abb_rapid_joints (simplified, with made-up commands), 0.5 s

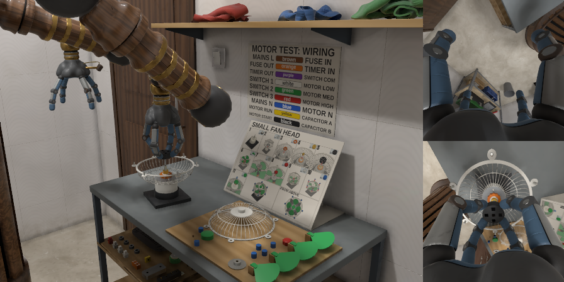R joints 14 50 -79 91 50 -99 139, 610 89 187, 0 0 -100, 35 -94 0, 46, tips 0 -32 178, 33 0 178, 0 33 178, -34 1 178. L joints -18 70 87 106 -71 -98 3, 561 561 324, 0 0 -100, 0 -100 0, 195, tips 0 110 179, 110 0 179, 0 -110 179, -110 0 179. Torso joints 535. Base. Camera -330 -930 634, 73 62 -28, 64 -77 -1
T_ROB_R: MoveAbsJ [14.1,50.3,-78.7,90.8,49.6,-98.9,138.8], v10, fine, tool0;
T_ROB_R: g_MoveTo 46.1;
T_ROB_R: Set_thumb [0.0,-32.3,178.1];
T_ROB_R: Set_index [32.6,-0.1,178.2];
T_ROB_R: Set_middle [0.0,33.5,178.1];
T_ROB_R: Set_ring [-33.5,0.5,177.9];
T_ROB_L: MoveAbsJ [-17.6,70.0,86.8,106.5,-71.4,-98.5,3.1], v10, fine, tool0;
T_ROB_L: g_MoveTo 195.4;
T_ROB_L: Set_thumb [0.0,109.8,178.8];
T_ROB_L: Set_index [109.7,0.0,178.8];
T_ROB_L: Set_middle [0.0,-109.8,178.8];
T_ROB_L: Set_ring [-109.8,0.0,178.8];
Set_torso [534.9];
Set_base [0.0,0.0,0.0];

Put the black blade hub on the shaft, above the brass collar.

T_ROB_R: MoveAbsJ [14.4,50.1,-78.8,90.7,49.4,-98.6,138.5], v10, fine, tool0;
T_ROB_R: g_MoveTo 31.1;
T_ROB_R: Set_thumb [0.0,-20.4,172.4];
T_ROB_R: Set_index [17.5,-0.1,172.0];
T_ROB_R: Set_middle [0.0,15.7,170.4];
T_ROB_R: Set_ring [-16.9,0.2,170.6];
